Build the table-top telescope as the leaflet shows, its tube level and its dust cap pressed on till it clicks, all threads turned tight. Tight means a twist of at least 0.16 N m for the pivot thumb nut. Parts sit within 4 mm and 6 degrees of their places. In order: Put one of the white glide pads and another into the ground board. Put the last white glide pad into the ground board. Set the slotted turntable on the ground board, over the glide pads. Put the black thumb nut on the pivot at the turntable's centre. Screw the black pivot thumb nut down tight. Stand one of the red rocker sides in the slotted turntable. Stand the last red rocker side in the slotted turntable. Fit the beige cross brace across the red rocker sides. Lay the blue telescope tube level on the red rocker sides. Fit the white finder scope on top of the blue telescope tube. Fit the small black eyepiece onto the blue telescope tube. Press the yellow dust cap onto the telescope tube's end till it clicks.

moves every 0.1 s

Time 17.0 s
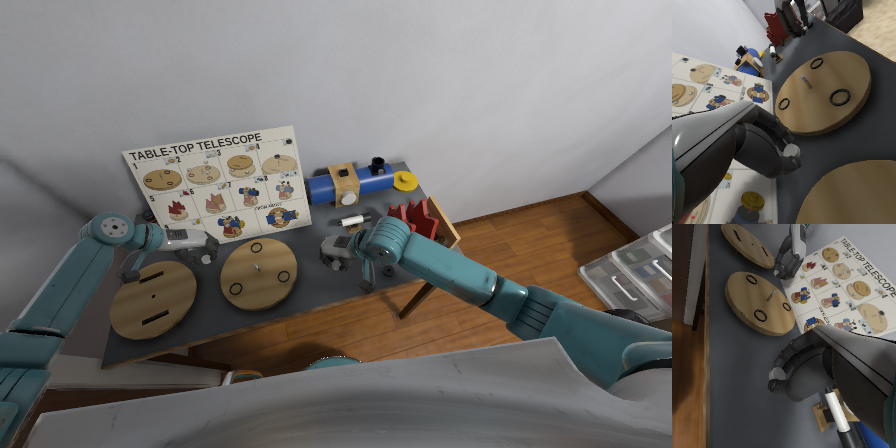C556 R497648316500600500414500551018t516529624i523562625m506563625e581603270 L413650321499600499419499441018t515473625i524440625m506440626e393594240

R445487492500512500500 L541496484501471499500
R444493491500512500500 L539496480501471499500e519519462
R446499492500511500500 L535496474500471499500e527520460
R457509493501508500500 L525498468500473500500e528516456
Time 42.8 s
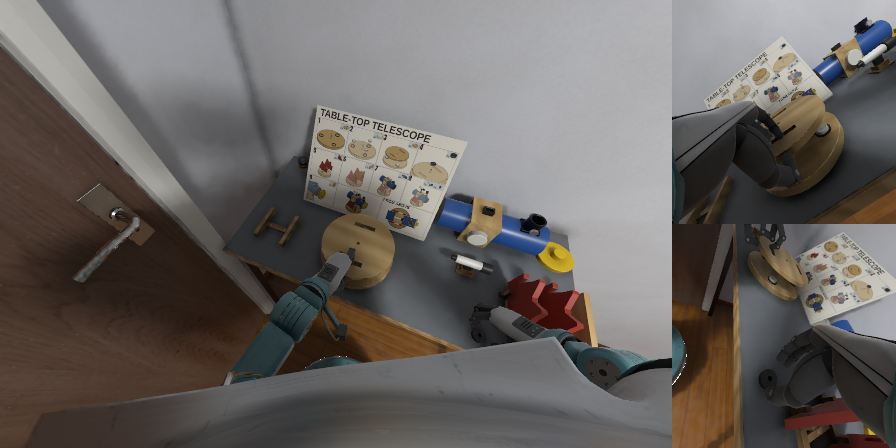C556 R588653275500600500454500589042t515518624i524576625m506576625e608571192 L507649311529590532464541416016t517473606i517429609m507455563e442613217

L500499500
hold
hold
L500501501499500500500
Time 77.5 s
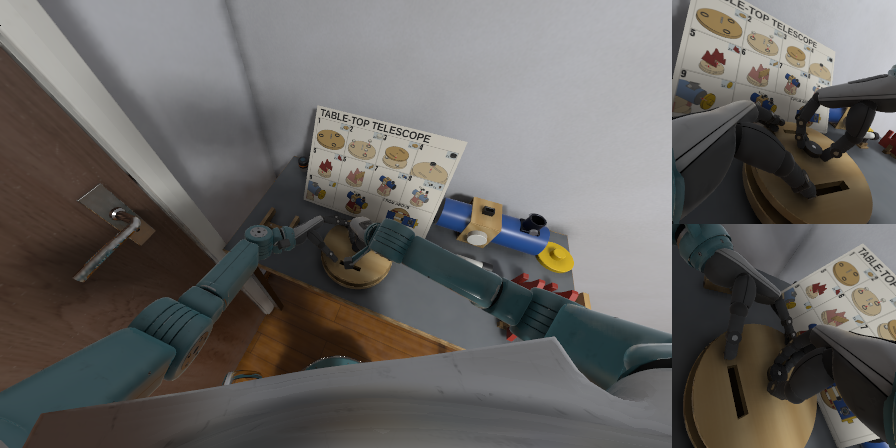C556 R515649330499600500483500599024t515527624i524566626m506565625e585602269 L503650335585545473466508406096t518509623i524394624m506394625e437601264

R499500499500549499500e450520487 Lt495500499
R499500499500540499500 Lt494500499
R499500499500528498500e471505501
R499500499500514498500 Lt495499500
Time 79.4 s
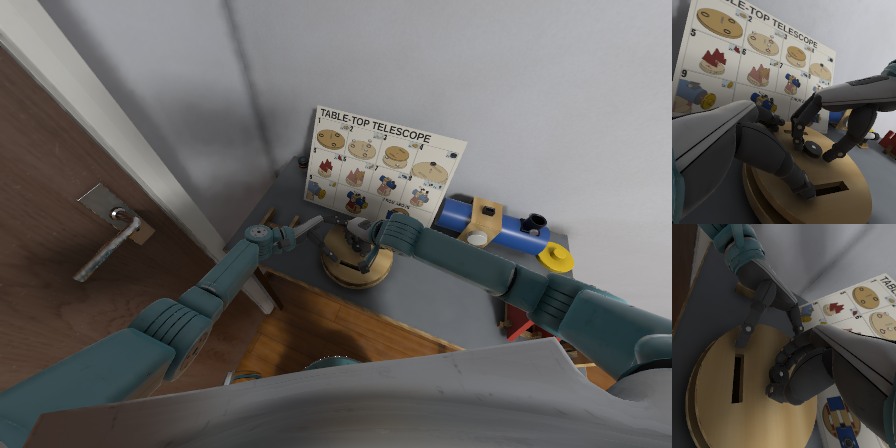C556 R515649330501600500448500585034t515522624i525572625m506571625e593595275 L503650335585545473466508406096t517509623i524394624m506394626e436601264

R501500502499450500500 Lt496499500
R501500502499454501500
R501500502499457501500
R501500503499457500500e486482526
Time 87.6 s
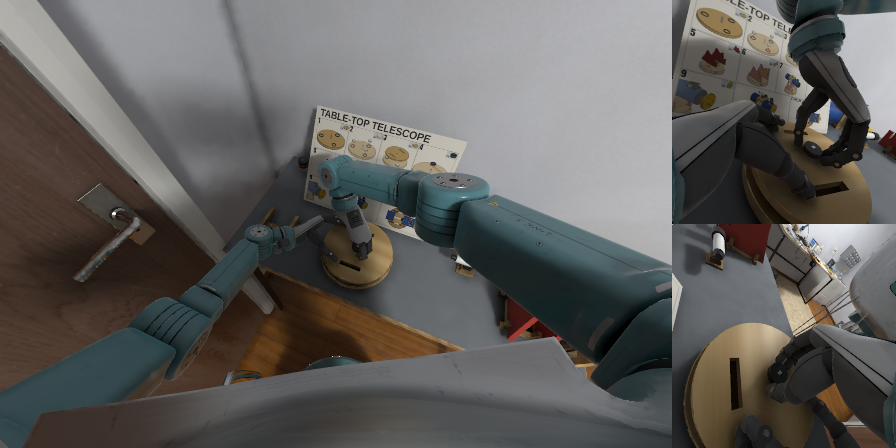C556 R514649330500600500541500409034t515522625i524571626m506571625e542572304 L503650335585545473466508406096t517509623i524394624m506394625e437601264

Lt496499500
Rt500502500i500499500 Lt496499499
Rt500506500i500494500m500495500 Lt495498500
Lt496498500
Rt500506500i500494500m500495500
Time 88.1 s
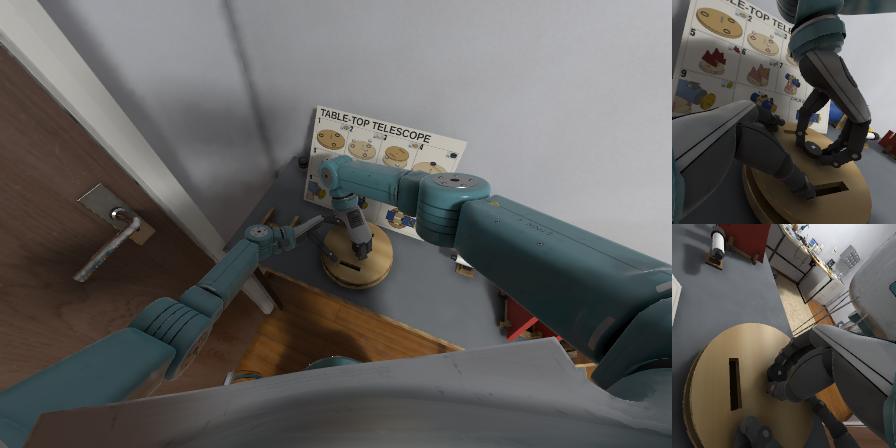C556 R514649330500600500541500409027t515525625i524568626m506568625e542572304 L503650335585545473466508406096t517509623i524394624m506394625e437601264

Rt500500499i499499500m500495500
R500501500500508500500t500504499i499496499m500499500
R500501501500520500500t500510497i499494498m500497498
R500501501500534500500t501516497i499492498m500495498e519500504 Lm497501501
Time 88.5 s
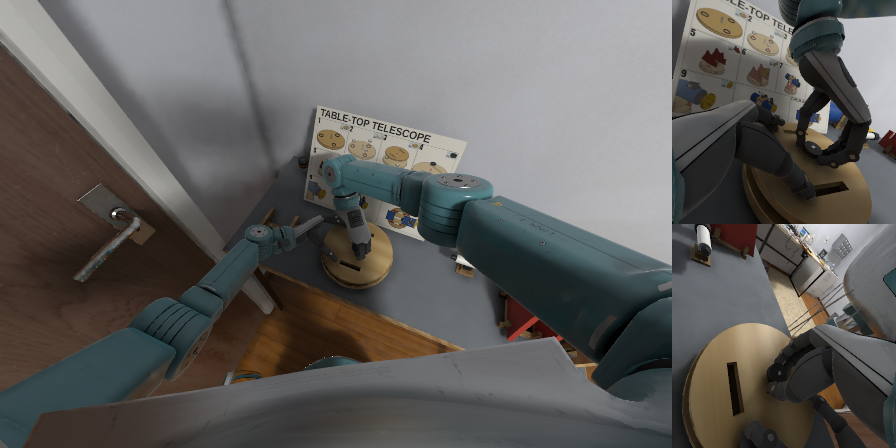C556 R515649330500600500528500404026t514526624i524566626m506566625e543573304 L503650335585545473466508406096t517509623i524394624m506394625e437601264

R500501501500544500500t502512497i499494498m500496498 Lt495499500
R501500501500549500500t503512497 Lt496499500
R501500501500551501500t503513497i499493498m500495498 Lt495499500m497501500
R501500500500552501500t504515496i499492498m500494498 Lt496499500
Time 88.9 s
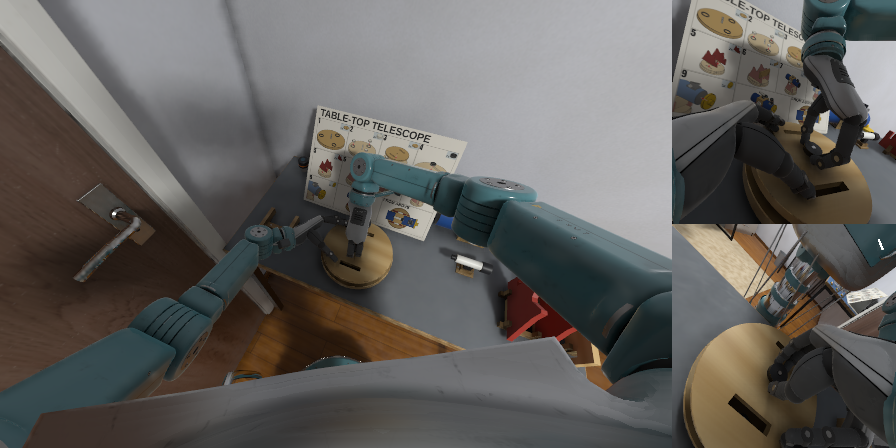C556 R515650331500600501459501409025t514527624i524566625m506566625e562576304 L503650335585545473466508406096t517509623i524394624m506394626e437601264

R501500500500552501500t504516496e557510487 Lt496499499
R501501500499552501500 Lt500499500
R501501500499552501500i498491498 Lt496498500
R501500499500550500500 Lt496498500
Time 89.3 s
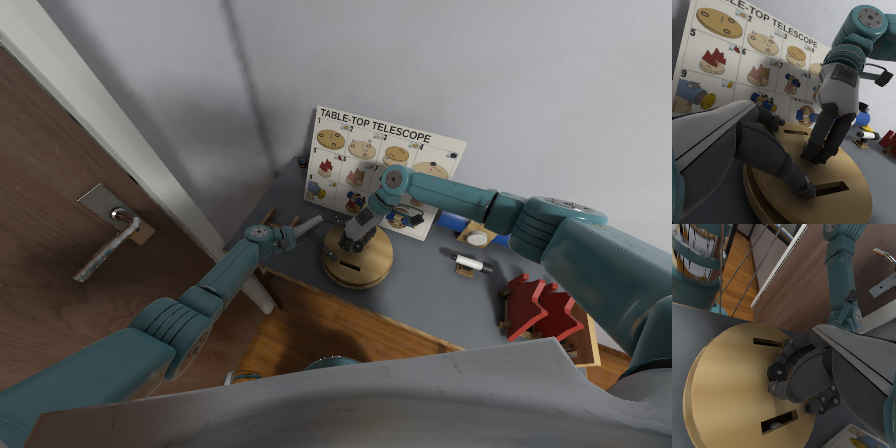C556 R515650331500600500411500455024t514527624i525566625m506566625e585579297 L503650335585545473466508406096t518509623i524394624m507394625e437601264

R501501499500548500500 Lt495498500
R500501498500546500500e526510476
R500501498500544500500
R500501498501544501500e509521472
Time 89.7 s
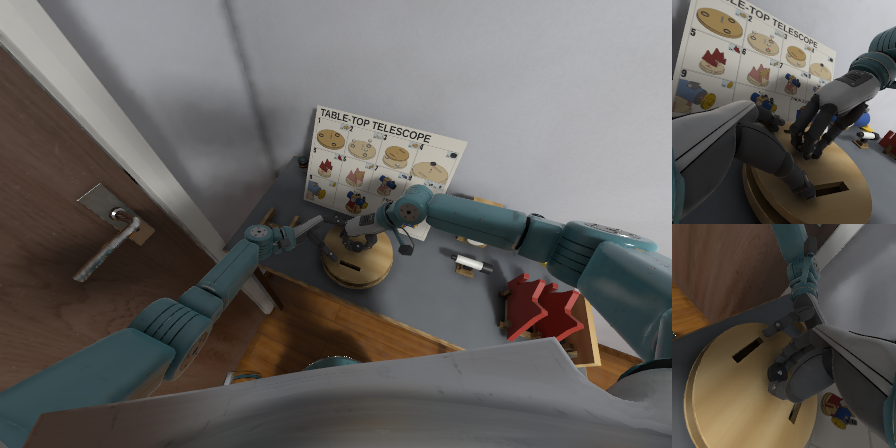C556 R515649330501600499405501531024t514527624i524567626m506566625e596582288 L503650335585545473466508406096t517509623i524394624m507394625e436601264

R499501498501546500500
R499501498501549500500
R499501499501551500500t505515496
R499500499501552500500
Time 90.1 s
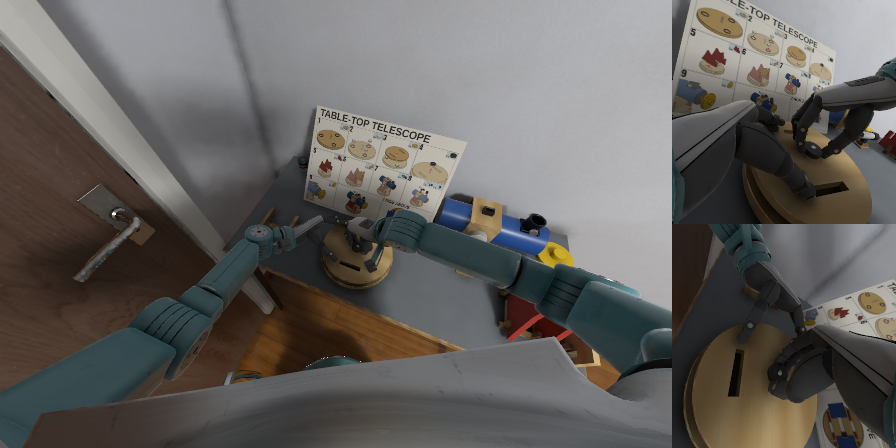C556 R515650330500600500449500586024t514527624i524567626m506566625e592596275 L503650335585545473466508406096t517509623i524394624m507394625e437601264

R499500499500553500500
R498500499500551499500e451525484
R498500499501543499500
R498500500501533499500
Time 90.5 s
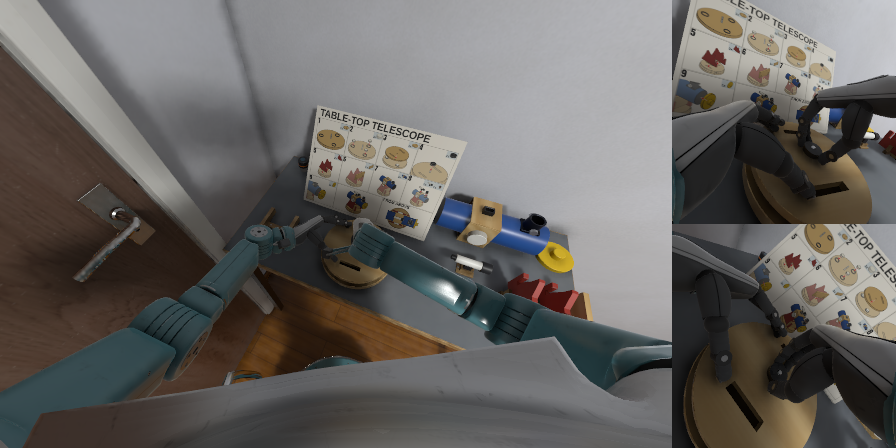C556 R515650330499600500518500598024t515527624i524567626m506566625e574606267 L503650335585545473466508406096t517509623i524394624m507394625e437601264

R499500500500519499500
R499500500500507499500 Lt496499500
Lt495499500m496500500
Rt504510497i499493498m499496498 Lt496499500
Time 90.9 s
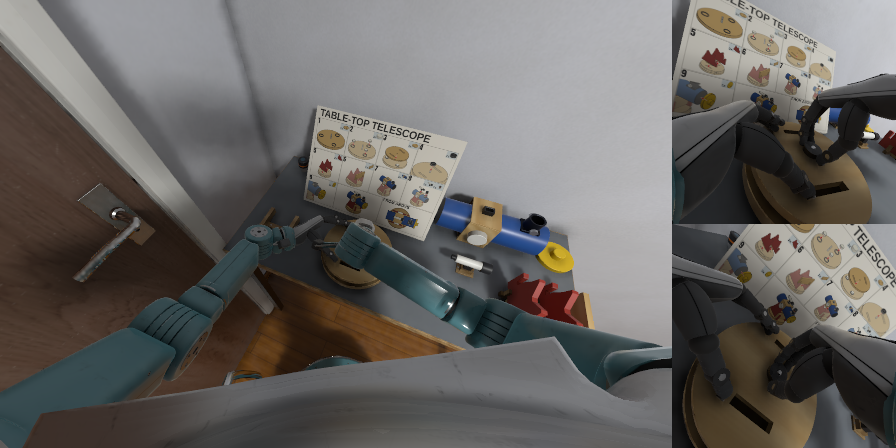C556 R515650330500600500535500594024t515527624i524567626m506566625e568607266 L503650335585545473466508406096t517509623i524394624m507394625e437601264

Rt503508499i499494499m500497499 Lt500499500
Rt501503500i500498500m500499500 Lt496499500
Rt499500500i500501500m501500500 Lt496499499
Rt500499500m500501500 Lt497499500
R499500500500498500500t500498500i500502500m500502500 Lt495499500
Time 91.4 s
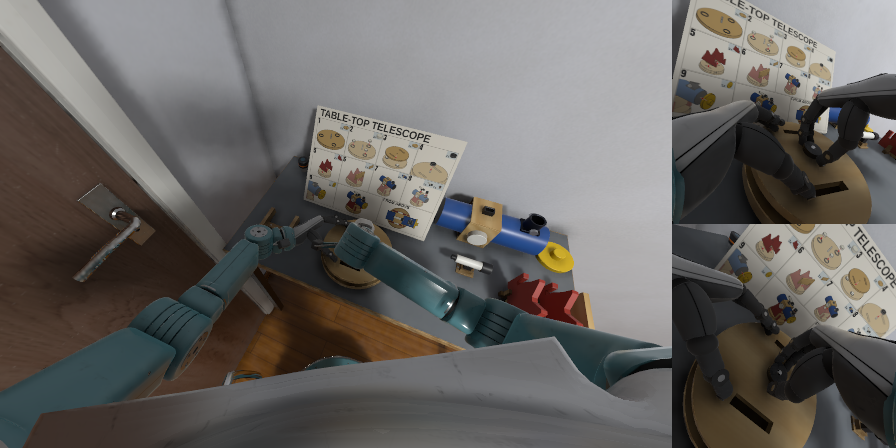C556 R515650330500600500535500594028t515525625i524569626m506568625e568607266 L503650335585545473466508406096t517509623i524394624m506393625e437601264

R499500501500487500500t500498500i500502500m500502500 Lt496499500m497501500
R500501501500474500500t500497500i500503500m500503500e529492506 Lt497499500
R501501501500462500500 Lt495499500
R501500501499453500500 Lt496499499
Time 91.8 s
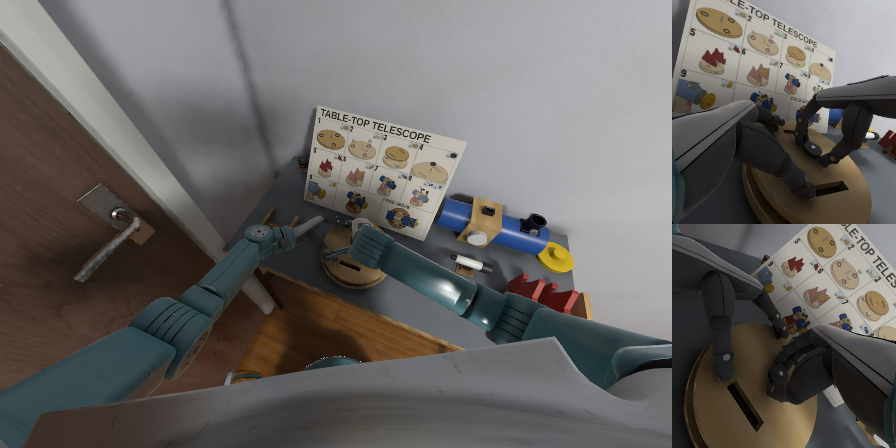C556 R515650330500600500500500600033t514523625i524572626m506571626e579604269 L503650335585545473466508406096t517509623i524394624m506394625e437601264

R500500501499449500500 Lt498499500
R501500501500449500500e539468524 Lt496498499
R501501500500448501500t501500500 Lt500499500
R501501500499449501500 Lt495498500
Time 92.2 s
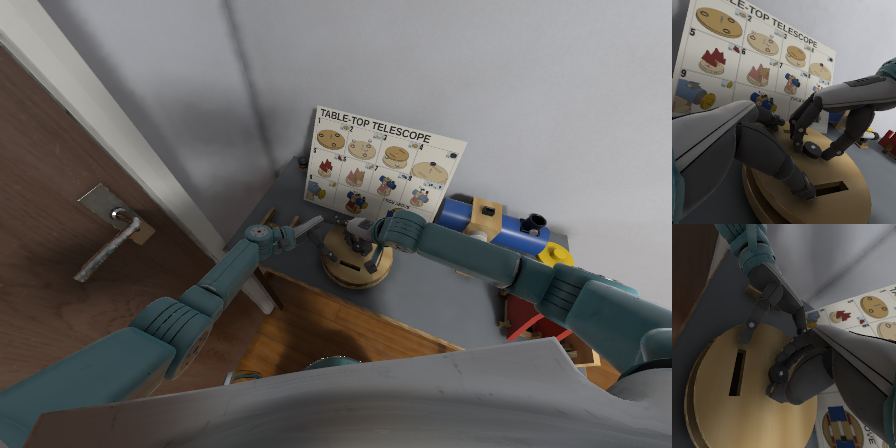C556 R515650330501600501431500572034t515522625i524572626m506571626e595592278 L503650335585545473466508406096t517509622i524394624m506393625e437601265

R501500501499452500500i499499499 Lt500499500
R501500502499456500500 Lt495498500
R501501502499457500500
R500500502499457501500 Lm497501501
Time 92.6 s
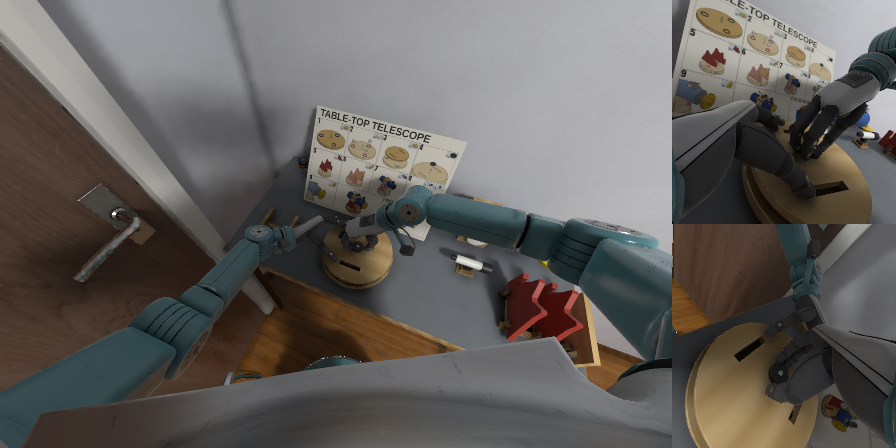C556 R515650330501600500401501513034t515522625i523571625m506571625e595580291 L503650335585545473466508406096t517509622i524394624m506393625e437601264

R499500501499456501500 Lt497499500
R498500501500453501500 Lt496499500
R498500500500449500500
R499500500500448500500 Lt497499500
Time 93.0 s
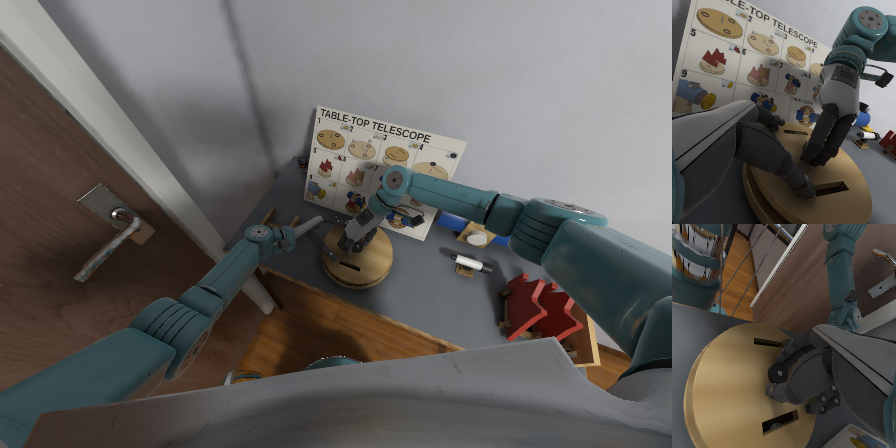C556 R515650331500600500416500446034t516522625i523571625m506571625e580579299 L503650335585545473466508406096t517509623i524394624m507394626e437601264

R499500500500448500500 Lt500499500
R500500500500448499500 Lt495499500
R500500501501448499500 Lt496499500
R500501500501449499500 Lt497500500
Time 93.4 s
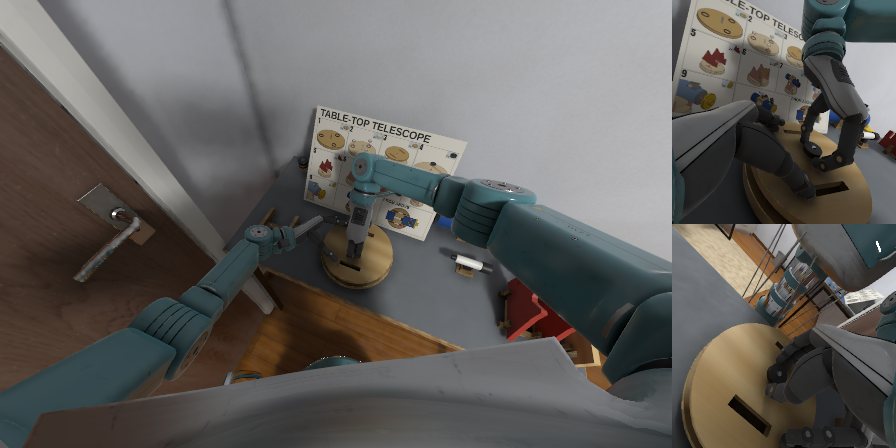C556 R515650330499600500468499405034t516522625i523571625m506571625e556575305 L503650335585545473466508406096t517508623i524394624m507394626e437601264

R500501500501451499500 Lt495499499
R500500501501458499500 Lt497500499m496501500
R500500501500469499500e481494499 Lt495499500
R501501501500484499500 Lt497499500
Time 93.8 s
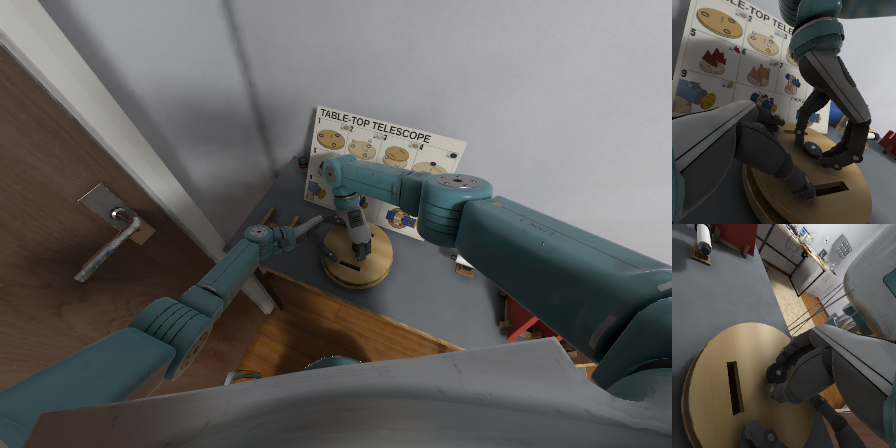C556 R514649330499600500537500407034t516522625i523571625m506571625e542572304 L503650335585545473466508406096t517509622i524394624m506394625e437601264

Lt495498500
Lt500499500
Lt496498500
Rt499505500i500497500m500496500 Lt500499500
Rt499506500i500496500m500495500
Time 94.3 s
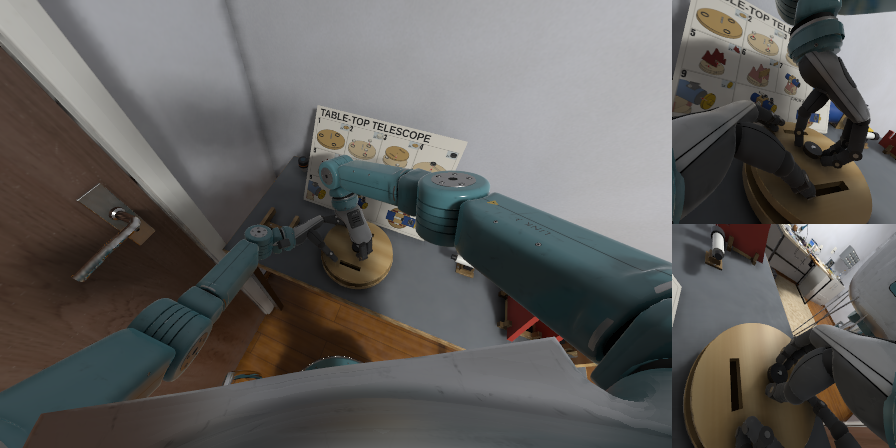C556 R515649330500600500541500409032t515523625i523570625m506570626e541572304 L503650335585545473466508406096t518508623i524394624m506394625e436601264

Rt500506500m500495500 Lt495499500
Rt500501500m500495500
R500500500500503500500t500503499i500499500m500499499
R500500500500515500500t501509497i500497499m500497498 Lt497499500
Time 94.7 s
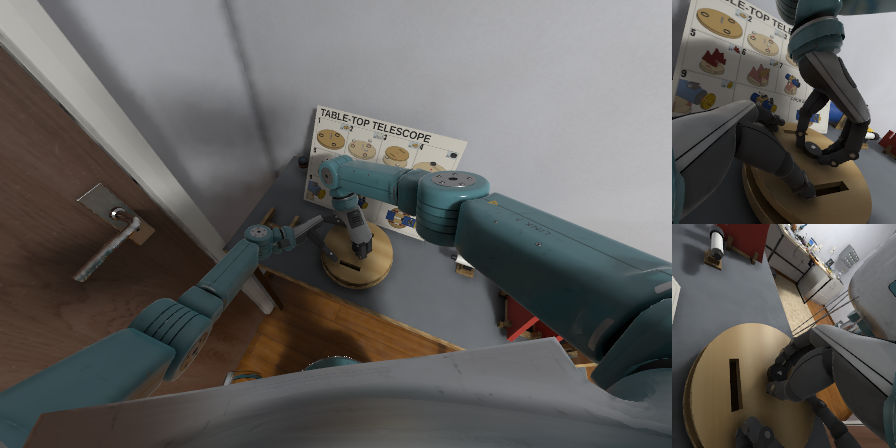C556 R515649330500600500539500408027t515525625i523568625m506566626e542572304 L503650335585545473466508406096t517508623i524394624m506394625e436601264

R500501501500528500500t501515496i500495499m500495498 Lt498500500
R500501501500539500500t502516496i499494499m500494498 Lt497500499
R500500500500546500500
R501500500500550500500i499494498e553508499
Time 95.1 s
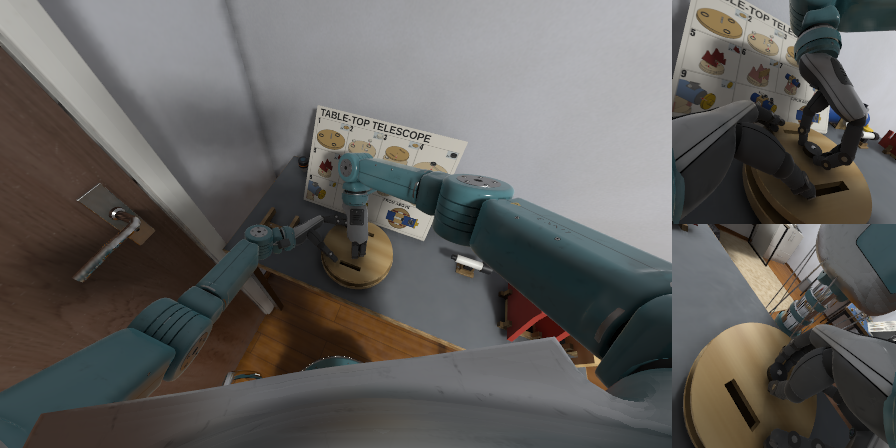C556 R514649330500600500486500401024t514527624i524568625m507566625e553574305 L503650335585545473466508406096t517509622i524394624m506394625e436601264

R501501500500550501500 Lt497499500m497501500
R501501500500550501500 Lt495498500
R501500500500550500500
R501500500500550500500e552506481
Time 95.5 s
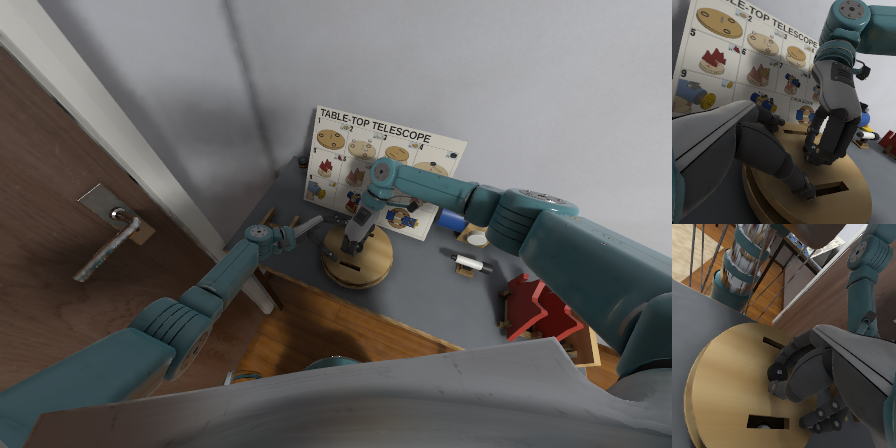C556 R515650331501600500422501437024t514527624i524568625m507566625e576579300 L503650335585545473466508406096t517509622i524394624m506394625e437601264

R501500500500550501500
R501500499500548501500
R500501499500546501500
R499501499500545501500e521516471
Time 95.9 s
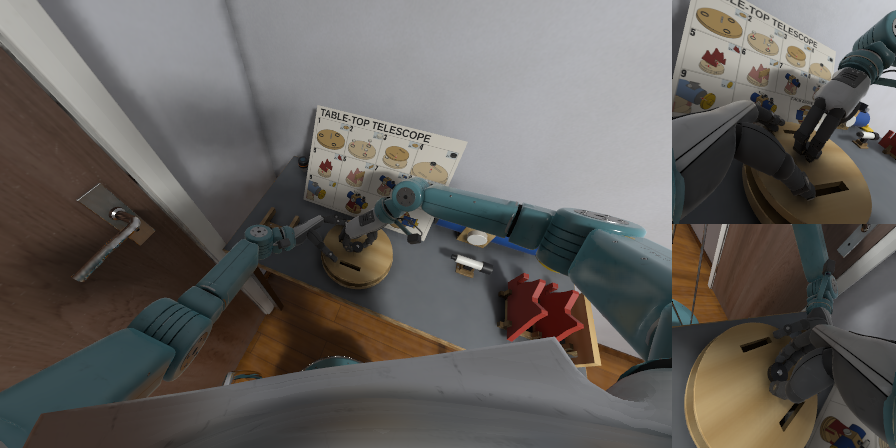C556 R515650331501600500400501504024t512528624i524568625m507567625e593579292 L503650335585545473466508406096t517509622i524394624m506393625e436601264

R499500498500545501500t507513497m499493498e511531462 Lt497498500
R499500498501541500500 Lt500499500m497501501
R499500499501535500500t512513497i498493499 Lt495498500
R499500499500529500500 Lt497498500
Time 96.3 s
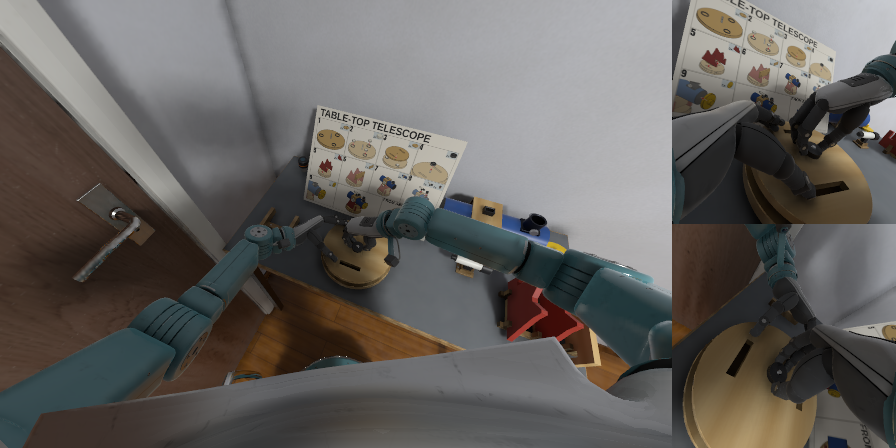C556 R515650331500600500419500559023t511528624i524568625m506566625e596590279 L503650335585545473466508406096t518509622i524394624m507394625e436601264

R499500499500524500500
R498501499501521500500
R498501499501520500500 Lt495498500
R498501498500520500500 Lm496501500
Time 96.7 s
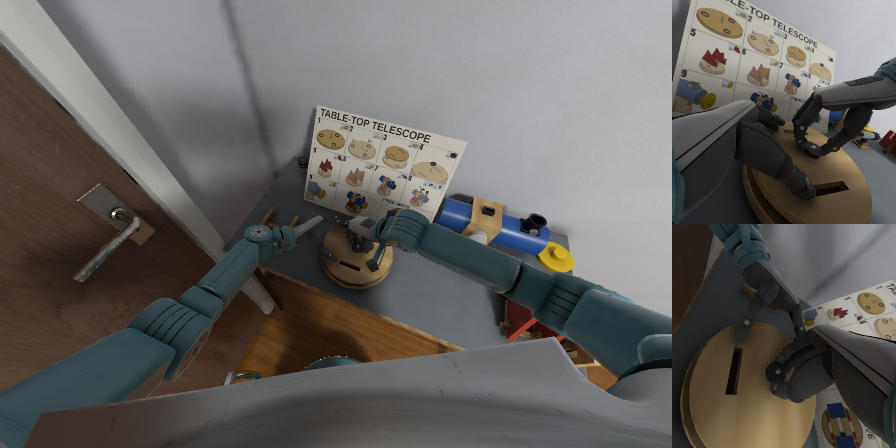C556 R516650331500600500443500582022t512529624i524568625m506563625e592597273 L502650335585545473466508406096t518509622i524394624m507394626e436601264

R496500497500520500500t510514497i499492498m500497499
R495500498500521500500 Lt497498500
R495500498500520500500 Lt495498500
R496500498500514499500
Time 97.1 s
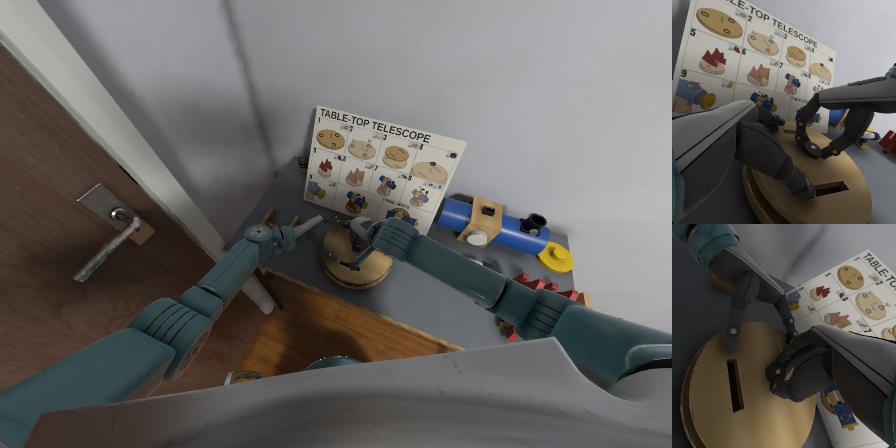C556 R516650331499600500470500595022t512529624i524568625m506563625e586602268 L502650335585545473466508406096t517509622i524394624m506393625e436601264

Lt496498500
Lt497498501
Lt495498500
Lt496498500
Rt509512497m500497499 Lt495498500
Rt504505499i499497499m500499499 Lt496498500
Rt500499500i500501500m500501500 Lt495498500
Rt500499500i500501500m500501500 Lt496498500
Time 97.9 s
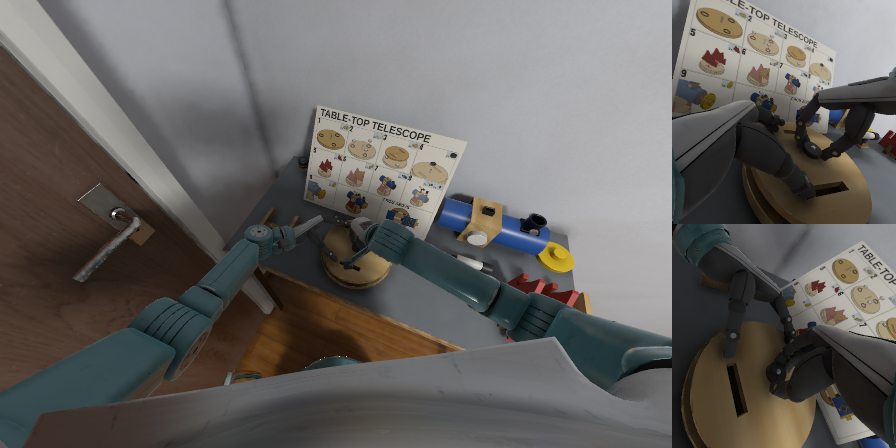C556 R516649330500600500475500597024t511528624i524569625m506565625e584603267 L503650335585545473466508406096t517509622i524394624m506394625e436601264

R497501500500499500500t501498500i500502500m500502500 Lt495498500
R498501500500490500500t501498500i500502500m500502500 Lt497499500
R499501500500478500500t501496500i500504500m500504500 Lt495499500
R500501500500472500500t503495500i500502500m500505500 Lt500499500
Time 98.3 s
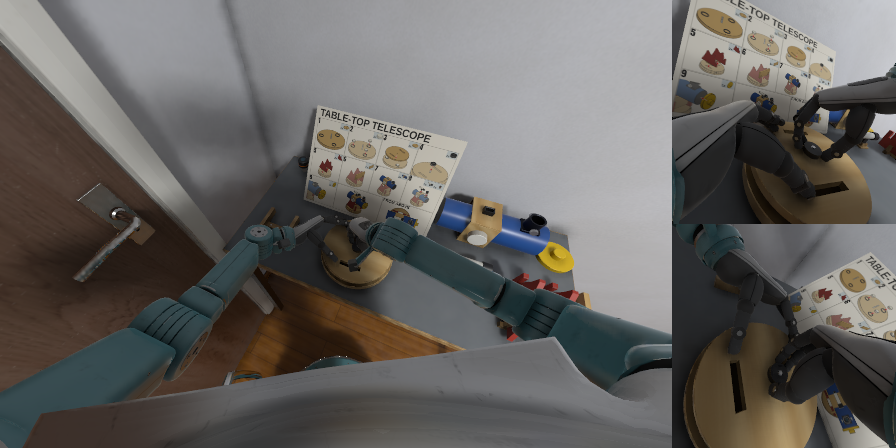C556 R515650330500600500460500592030t512524624i524572625m506568625e587601269 L503650335585545473466508406096t517508623i524394624m506394625e437601264

R500500501500472500500t503497500i499500500m501504500 Lt496499500
R500500501500481500500t502499500m501502500
Ri500499500m501500500
Lt495499500
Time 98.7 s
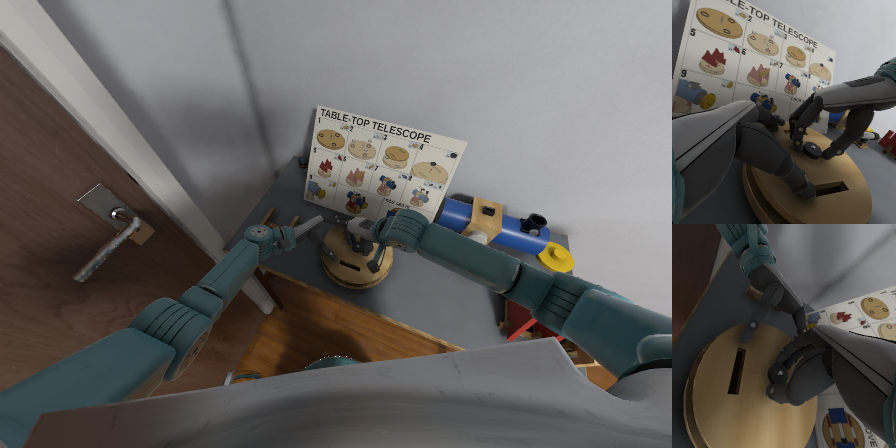C556 R515650330500600500437500577035t514522624i524572625m507572625e593596274 L503650335585545473466508406096t517508623i524394624m506394625e437601264

Lt496499499
Rt501502500i500498500m500499500 Lt500500499
Rt501505500i500495500m500496500 Lt496499500
Ri500495500m500496500 Lt497499500
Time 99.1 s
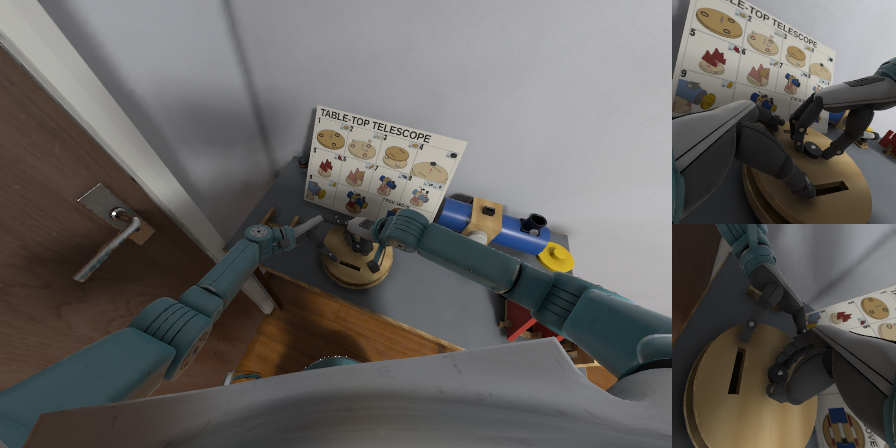C556 R515650330500600500437500578031t515524624i524569625m507570625e593596274 L503650335585545473466508406096t518509622i524394624m506394625e437601264

Rt500505500i500495500m500496500 Lt495498500
Rt500499500i500499500m500496500
R500500500500507500500t500502500i499498500m500499500 Lt496499500
R500501500500517500500t501512497i499494498m499496498 Lt497499500
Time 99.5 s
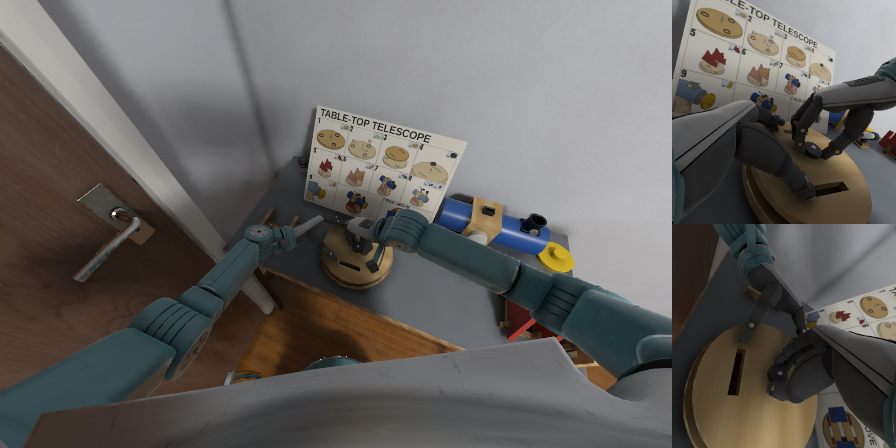C556 R515650330500600500440500580027t515525625i524567626m507567625e592597273 L503650335585545473466508406096t517509622i524394624m506394625e436601264

R500501500500522500500t502521494i498490497m499493497 Lt498499500m497501501
R500500501500523500500t503522493i498489496m499491496 Lt495498500
R501500501500524500500t505522493i498488497m500490496 Lt497499500
R501500501500524499500t507522493 Lt495499500
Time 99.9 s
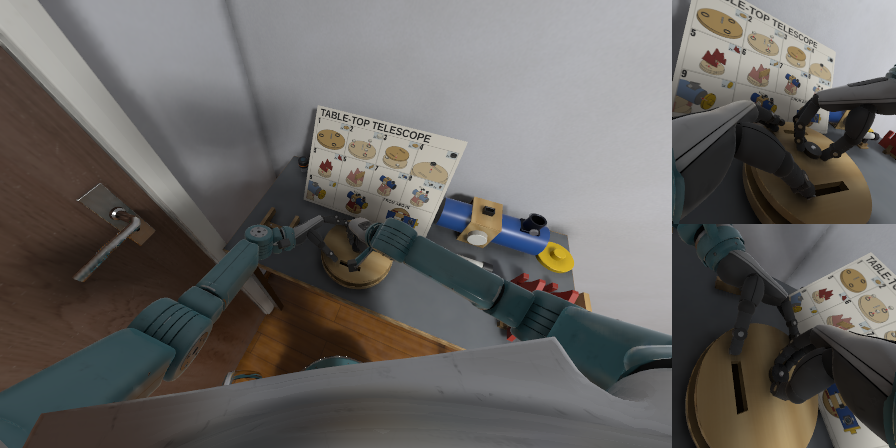C556 R515650330499600500470500595023t510528624i524566625m506567625e585603267 L503650335585545473466508406096t517508623i524394624m506394626e437601264

R501500501500524499500t509522493i498489497e479510493
R500500500500523500500i498488496 Lt496499500
R499500500500523500500 Lm497501500
R500500500500523500500t512522493 Lt495499500
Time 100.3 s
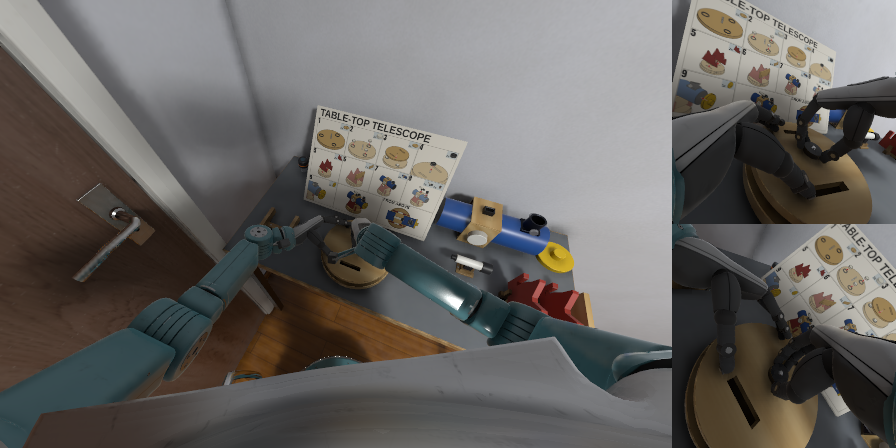C556 R515650330499600500499500600022t510528624i525565625m507566624e575607264 L503650335585545473466508406096t517508623i524394624m506394626e436601264

R501500500500516499500 Lt496499500
R501500500500507499500 Lt496500499m497501500
Lt500500499
Rt512522493m499489496 Lt495499500
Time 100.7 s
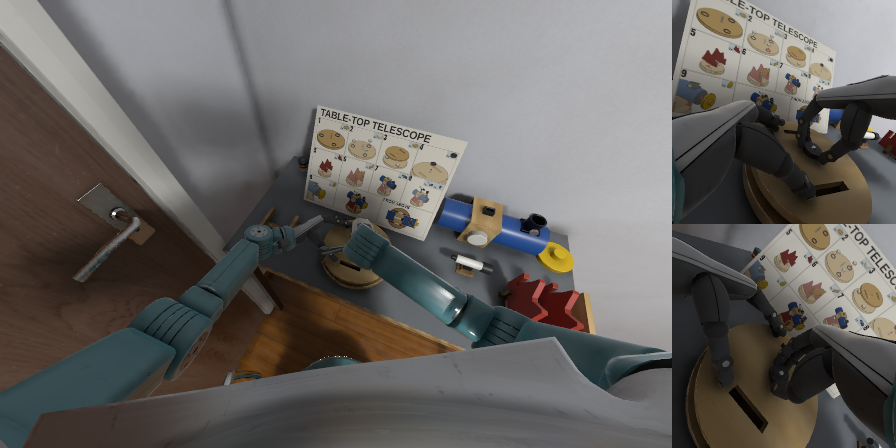C556 R515650330500600500518500598023t511529624i525565625m507567625e571608263 L503650335585545473466508406096t517509623i524394624m507394625e437601264

Rt511518494i497490497m499490497 Lt496495503i500502501m498503500
Rt504508498i499496499m500496499 L500500499t497491502i500507501m499507500
Rt499500500i500501500m501500500 L500494499t498492501i500511501m500512500
Rt499499500i500501500m500501500 L498483499501504502500t499490500i500512500m500512500
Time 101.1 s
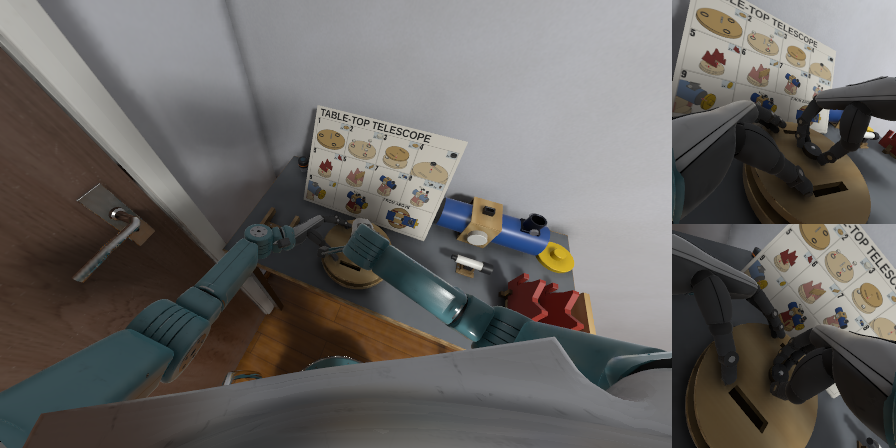C556 R515650330500600500518500598024t511528624i526565625m507568625e570608263 L503650334585545473466507406090t515504625i524400626m506398625e435601263

Rt500499500i500502500m500502500 L495472500504511504500i500511500m500512500
R500495500t500498500i500502500m500502500 L488470499506517506500i500511500m500512500
R501488501t500497500i500503500m500503500 L481475498507521508500t500497498i500511500m500512500e483479524
R509481509499496501500m500501500 L477481498508524508500t500493499i500511500m500512500e488474529
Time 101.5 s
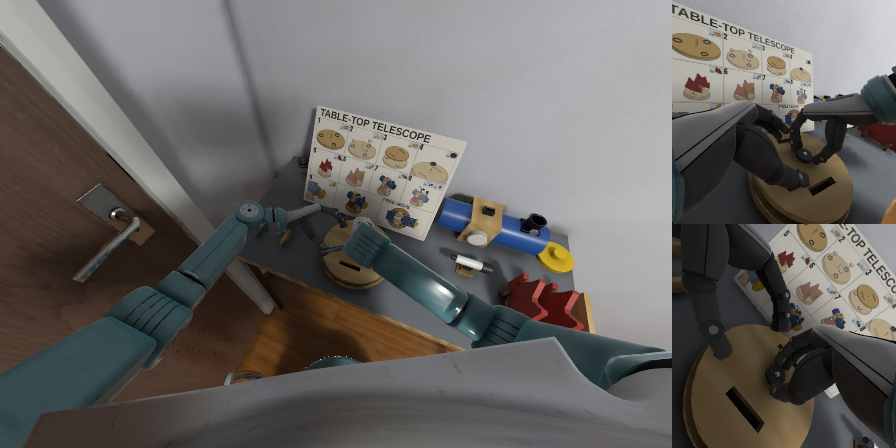C556 R515647330500600500518500598030t511525624i526569625m507571625e570608264 L497638333572555459445511417064t516495625i524417626m506416625e428596269

R522477518498492503500t502498500i499502500 L475485498508525508500t500490500i500512500m500512500e495473529
R537477525498488504500t503498500 L475488497507525509500t500489500i500510500m500511500
R548479528498485505500t503499500i498501500e550478513 L476489496507524509500t500489500i500506500m500505500
R555480524497483505500m499500500e556471508 L475491496508524509500t500490500m500503500
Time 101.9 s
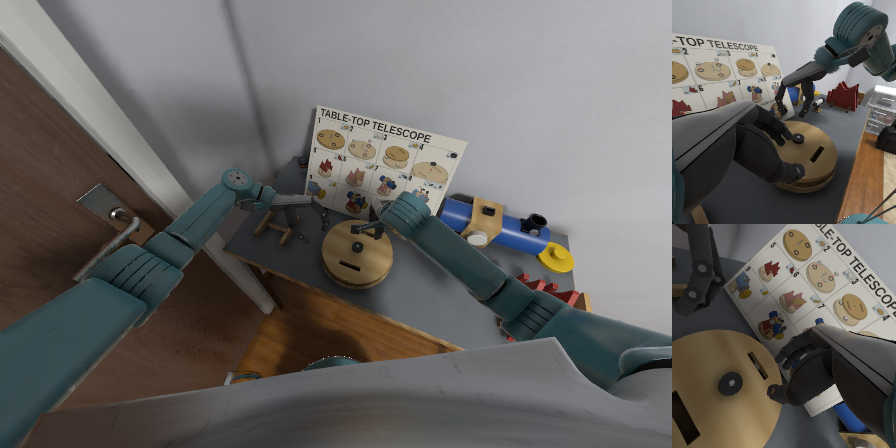C556 R526639338496600497505503600033t513523624i525571625m507571625e586602269 L487633332550567445420510440040t516484625i524429626m506429625e427585280

R558479518497482506500t502500500 L474491496508524509500t500491498i500506498m500506498
R559478508497481506500 L473491495508524508500t499500500i500501500m500501500
R560479499496480507500 L473493494507523508500t500499500m500500501
R559480490496479507500 L477494495505517506500t501490498i500504499m500503499
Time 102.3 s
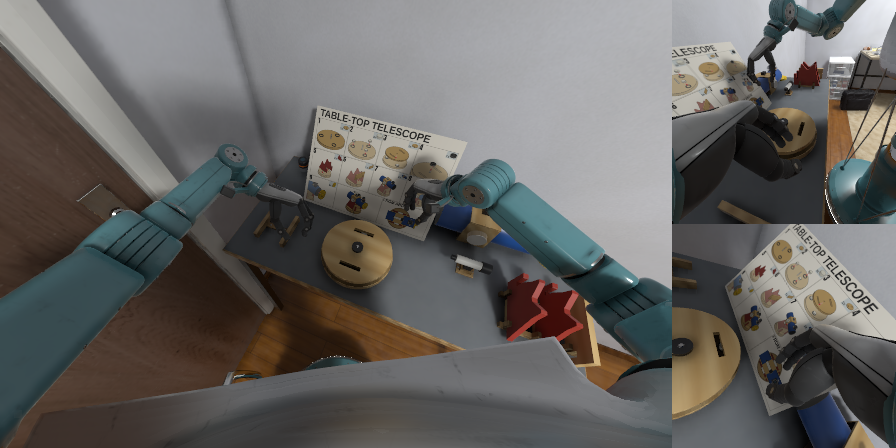C556 R555629344489599490473507596034t515522624i524571625m506571625e610586267 L473630329516580442403503477031t515477624i524432625m506432625e429575288

R558481482496479507500 L484496497503510504500t500499500i500499500m500499500
R554483472496479507500 L491498498501505502500
R552486466496479507500e529461474 L498499499500502501500
R549491461495479507500e521468475
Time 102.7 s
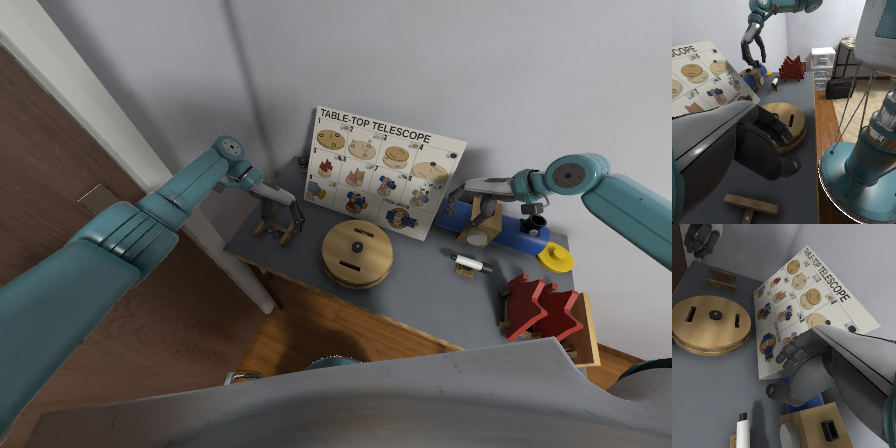C556 R579621333484597481444507583034t515522624i524571625m506571625e627567257 L468629328508582443401500487029t515475624i524431625m506431625e428573289

R545495457495479507500e516472475
R542499453496479506500e510483476
R539504449496480506500
R537509446495481506500 L500500500
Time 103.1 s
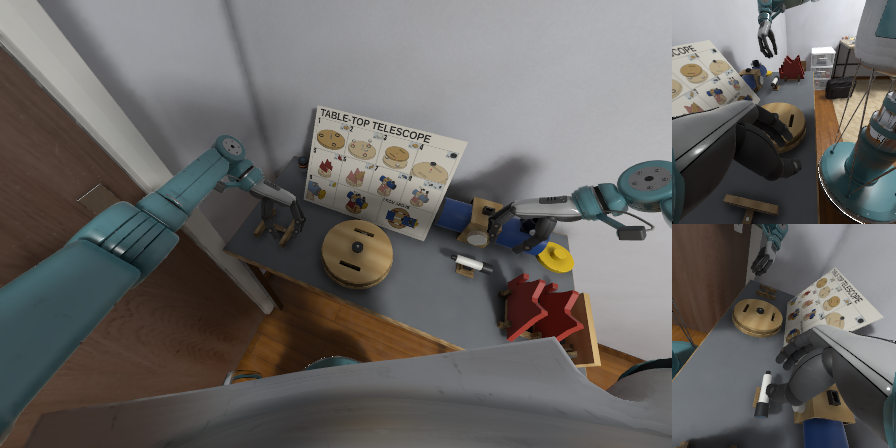C556 R595619316482595473424504564034t515522624i524571625m506571625e632560246 L468629328508582443401500487030t515476624i524431625m506431625e428573289

R534514446495482506500
R528520451496484505500
R522524458496487503500
R514523472496491502500
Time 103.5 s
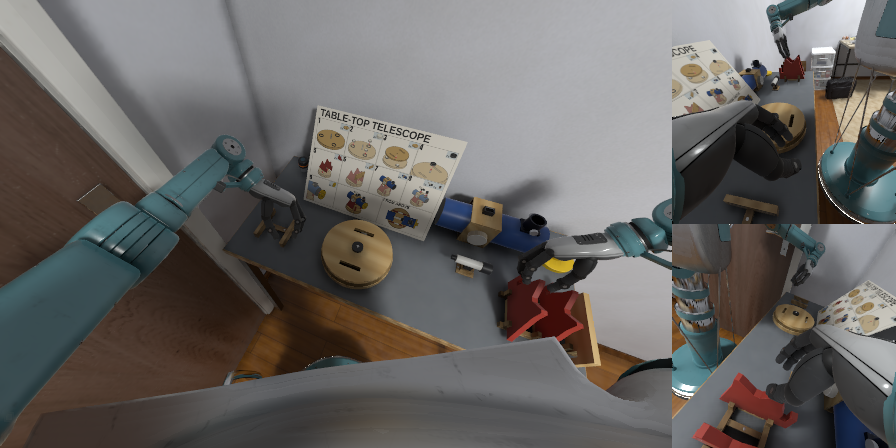C556 R610626294483592464409500542034t515522624i524571625m506571625e630564238 L468629328508582443401500487030t515476624i524431625m506431625e428573289

R505520486
R501512495499498500500
hold
hold
